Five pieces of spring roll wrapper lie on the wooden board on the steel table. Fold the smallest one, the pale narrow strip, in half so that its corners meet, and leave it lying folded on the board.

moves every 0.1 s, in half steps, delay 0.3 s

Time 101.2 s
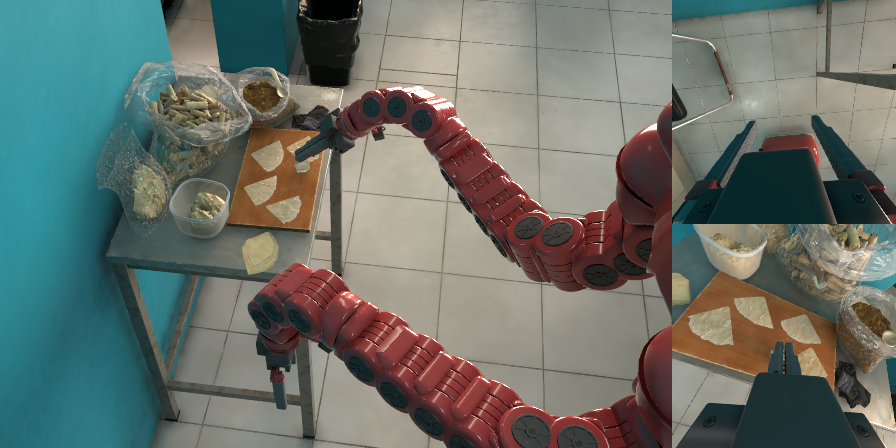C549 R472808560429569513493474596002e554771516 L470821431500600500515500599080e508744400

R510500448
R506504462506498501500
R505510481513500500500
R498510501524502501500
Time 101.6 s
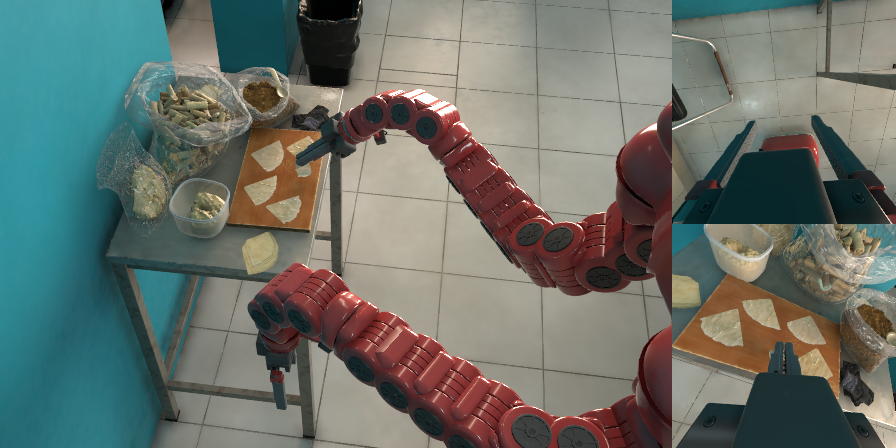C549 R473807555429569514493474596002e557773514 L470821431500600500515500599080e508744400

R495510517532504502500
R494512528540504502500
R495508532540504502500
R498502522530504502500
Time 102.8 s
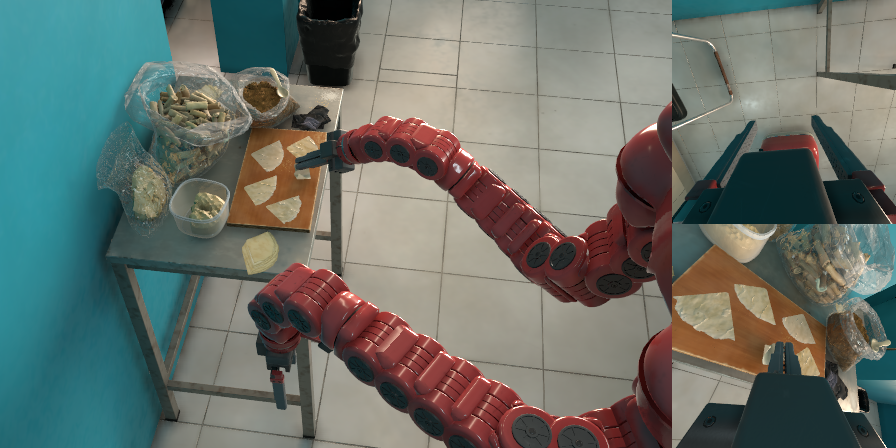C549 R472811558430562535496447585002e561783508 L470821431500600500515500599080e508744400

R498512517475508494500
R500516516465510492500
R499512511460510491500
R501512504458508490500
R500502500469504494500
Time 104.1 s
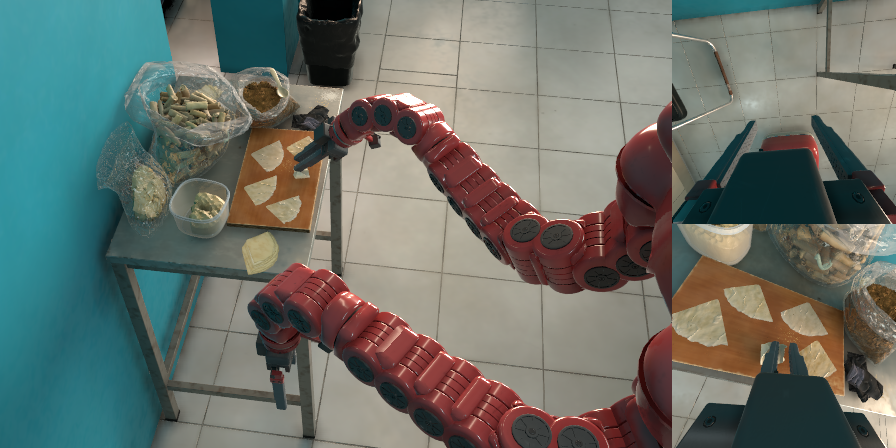C549 R471815561436575518499476597014e548770512 L470821431500600500515500599080e508744400

R522494498480500498500
R522496490480500501500
R518498481484500500500
R512500477489500499500
R506498475
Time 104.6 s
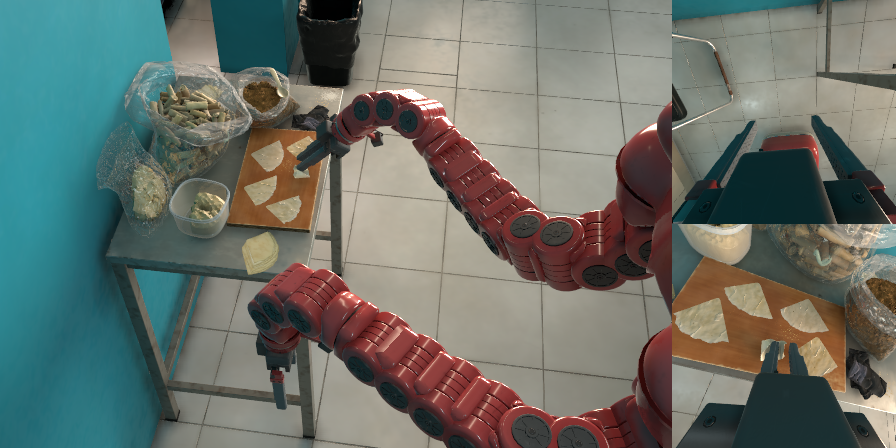C549 R473815562437576515499480598014e549768514 L470821431500600500515500599080e508744400

R501500476
R499498483
R500498490
hold
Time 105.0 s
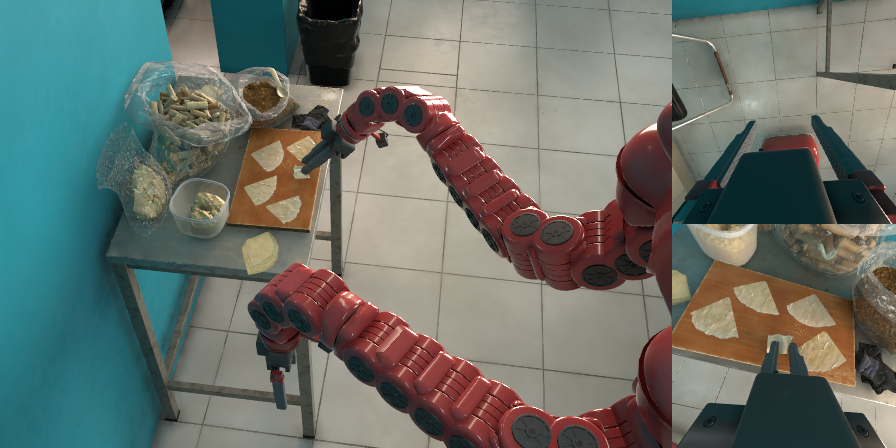C549 R475815559437577508499489599014e550767514 L470821431500600500515500599080e508744400

hold
hold
R501498494
R500498490500500500503
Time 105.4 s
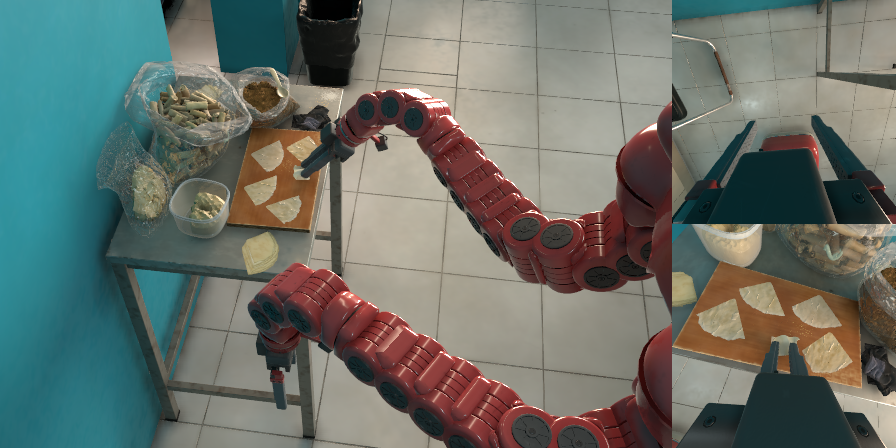C549 R475815557437577508499490599014e550768513 L470821431500600500515500599080e508744400

R499498486
R496500485500500500507
R493500488496500501500
R491502489493500501504
R490502490490500500500
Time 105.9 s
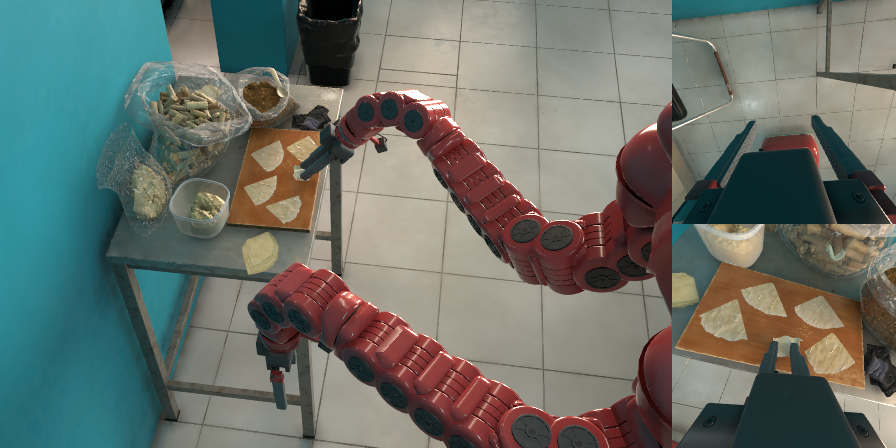C549 R475815555437577508499490599021e550768513 L470821431500600500515500599080e508744400

R491502492490500500500
R493500495488500502500
R496500495488500502500
hold
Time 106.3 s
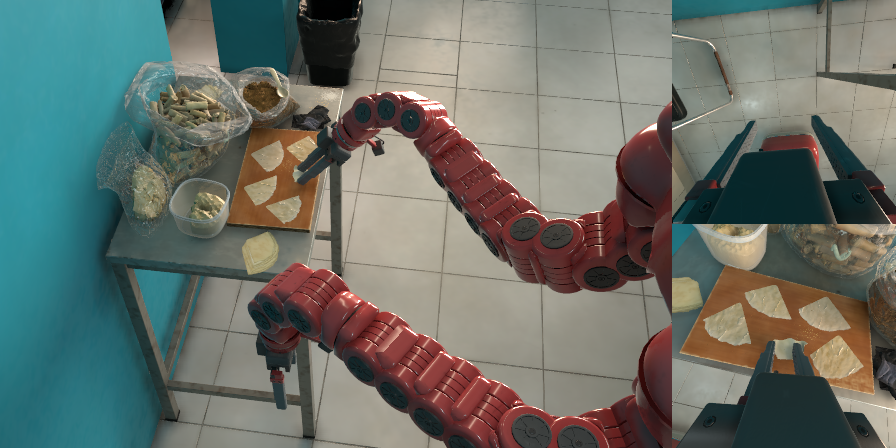C549 R473816554437578504499494600025e549768513 L470821431500600500515500599080e508744400

R503498497
R503490497499500498500
R501482502499500498490
R501476520500498497500
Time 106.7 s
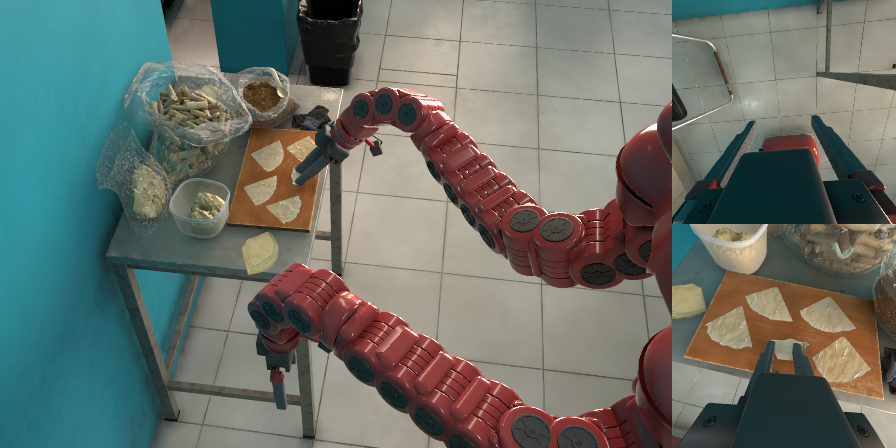C549 R472817554436577500499499600025e547766514 L470821431500600500515500599080e508744400

R499474537500496497500
R499480547499494496500
R497486544501494494500
R500492528
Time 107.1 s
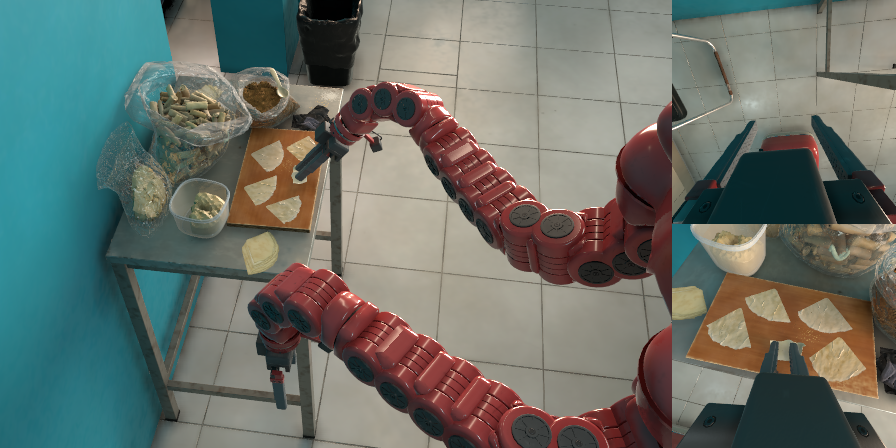C549 R472815554437578499499500600015e546763515 L470821431500600500515500599080e508744400

R503494513
hold
hold
R503496497
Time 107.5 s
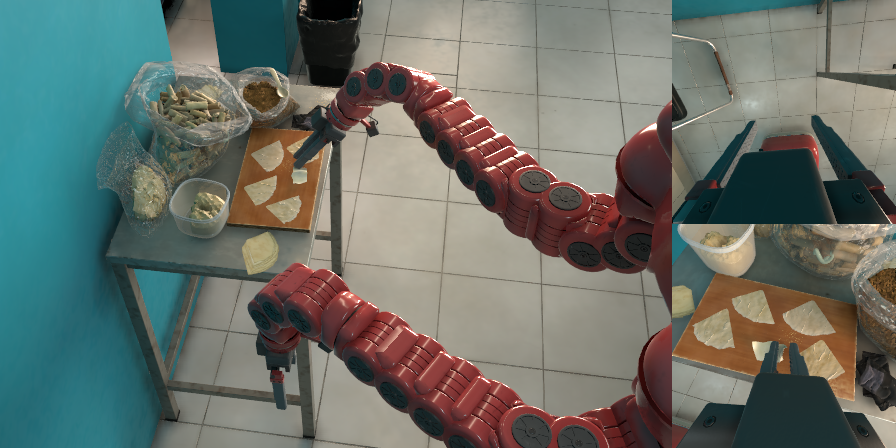C549 R471813562439579497496501600015e544752524 L469821431500600500515500599080e508744400

R503496497
R501498494500506500500
R499502493500518500500e484502464
R500506490500524500500
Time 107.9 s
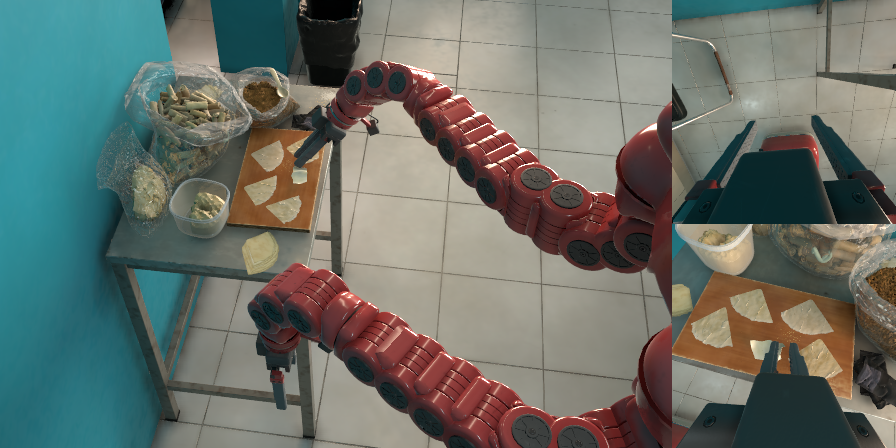C549 R472813562440580497496500600015e544752525 L470821431500600500515500599080e508744400

R501510492
R501510494
R502510499
R503506500
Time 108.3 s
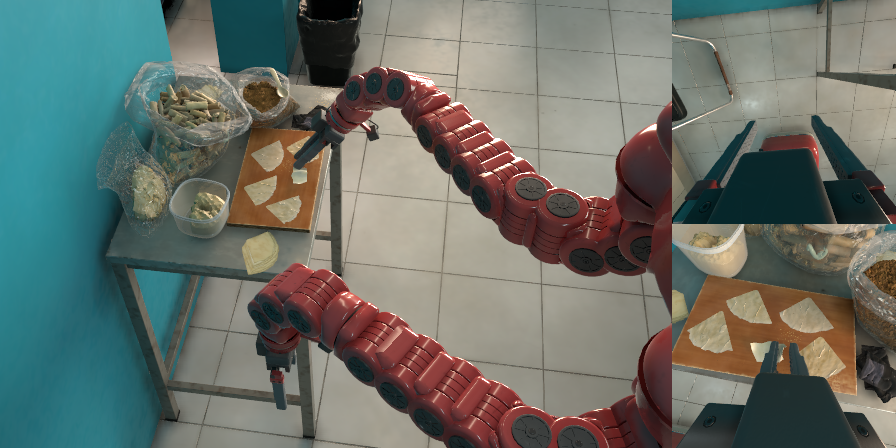C549 R471814562440580502505501600015e543752521 L469822431500600500515500599080e508744400

R502502499
hold
R502496499503500500497
R502496499500500500496
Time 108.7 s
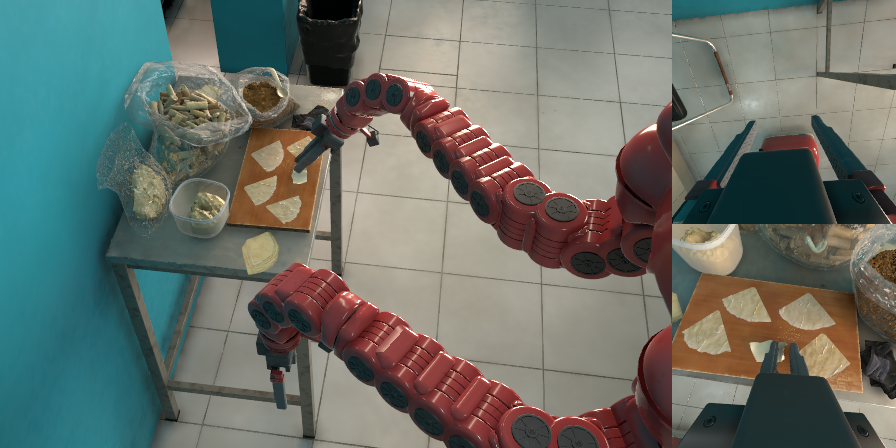C549 R471816562440580504507501600015e542753519 L470821431500600500515500599080e508744400

R502496499500500500500
R503496497500500500497
R503496497
R502496496500500500497
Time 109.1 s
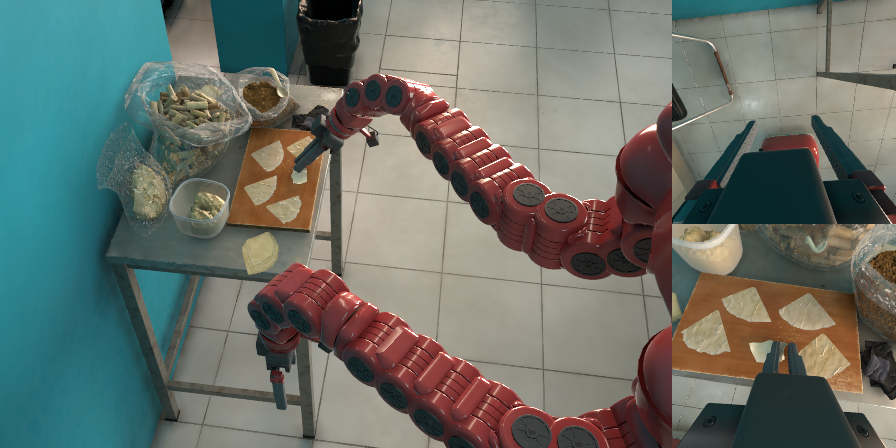C549 R471816562440580504507500600011e542754518 L470821431500600500515500599080e508744400

hold
hold
hold
hold
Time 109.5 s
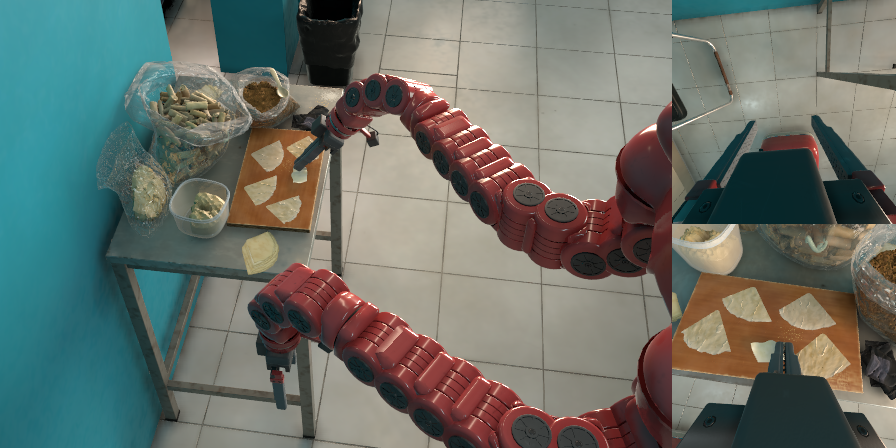C549 R471816561440580504507500600002e542753519 L470821431500600500515500599080e508744400

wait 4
R501494494514500502500
R501490494530500502500
R502486493542500502500
R505484496548498502500e518574424
R503478497548496502500e537584444
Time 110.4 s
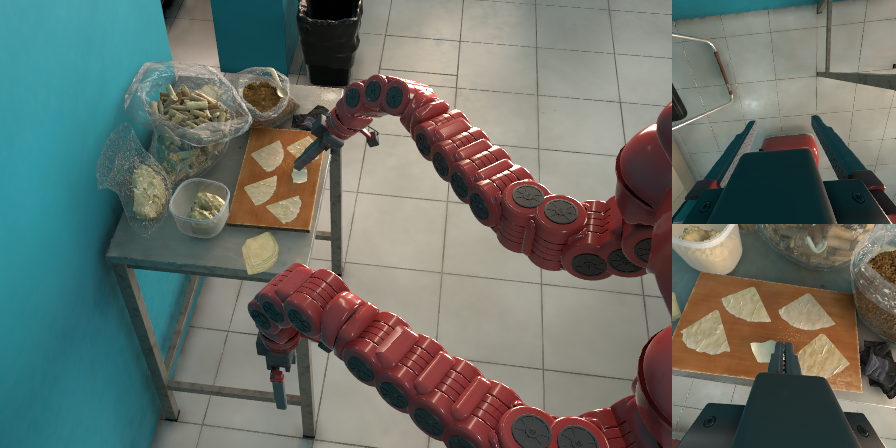C549 R471816562440580505507499600002e542754518 L470821431500600500515500599080e508744400

R502480493548494502500e551590464
R500484487548494502500e558588479
R498488481547492504500e558578486
R498492478545492502500e555572492 L502498499
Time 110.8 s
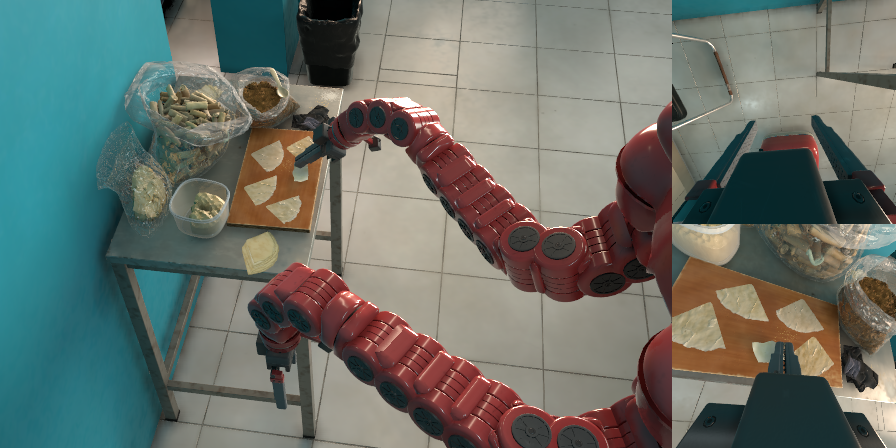C549 R472814562439574526507472596002e544764506 L470821431500600500515500599080e508744400

R500492477545490502500e552564494
R502494478545490502500e549560494
R504496479542490502500e541554493 L502496499
R501494479530492502500e529540495
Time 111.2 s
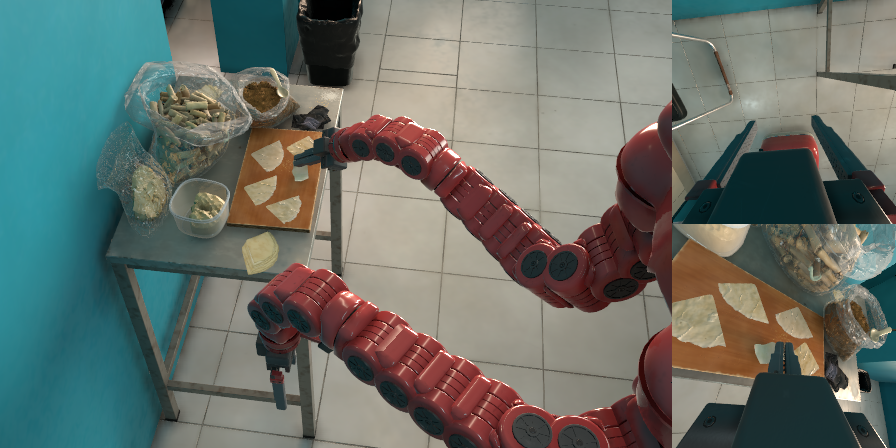C549 R472811560437566541504450587002e554777503 L470821431500600500515500599080e508744400

R502496480517492502500
R503502488 L502498496
R502506490501494502500
hold
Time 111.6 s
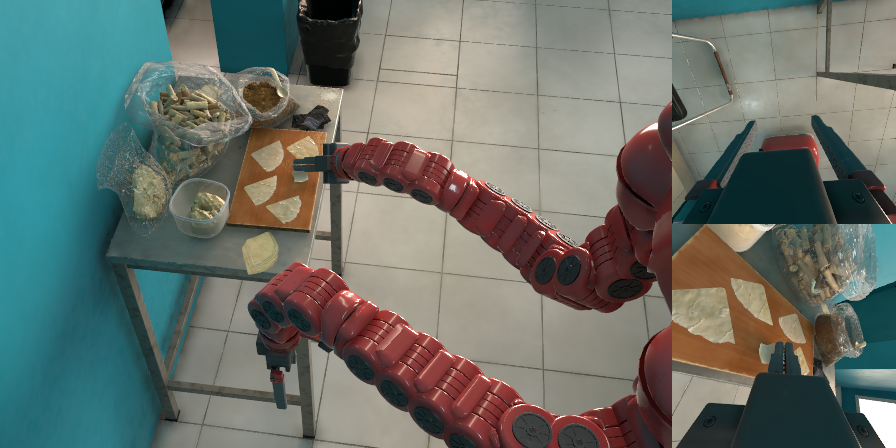C549 R471811556434554552500430572002e561785502 L470821431500600500515500599080e508744400

R502502496
hold
hold
hold
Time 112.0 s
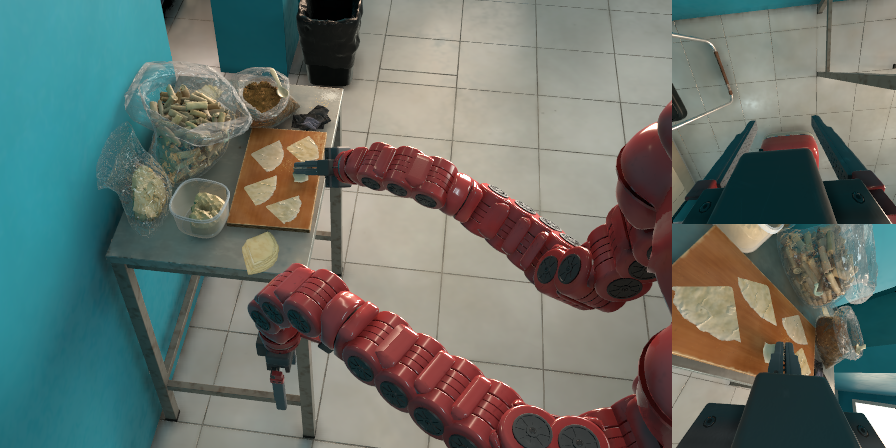C549 R472812555432553552499429571002e563788502 L470822431500600500515500599080e508744400

R502496499
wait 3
R502500493502496499500
R502502486500494497500
R503504482501494494500
R504506479501494494500
R505510481501496492500
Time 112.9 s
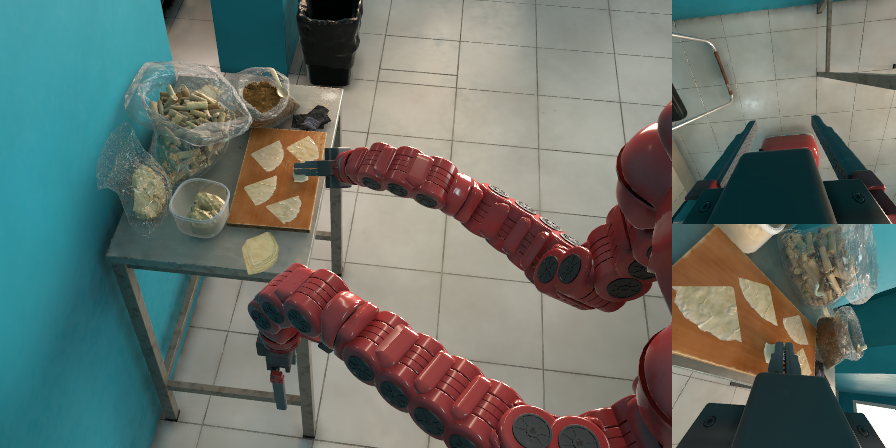C549 R472812555432553551498429571002e564788502 L470822431500600500515500599080e508744400

R503510485
R501506489501500494500
Re488512494
hold
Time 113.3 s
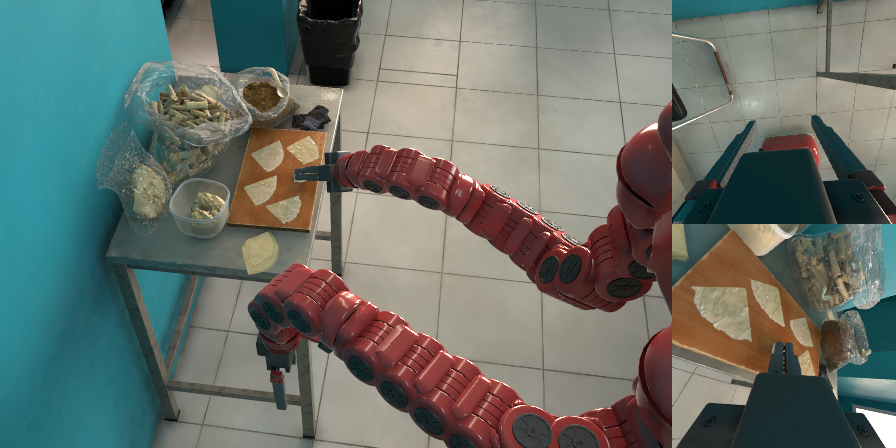C549 R472814552432555549493429570002e564788502 L470822431500600500515500599080e508744400

hold
hold
L502496499
R502496499500500500507
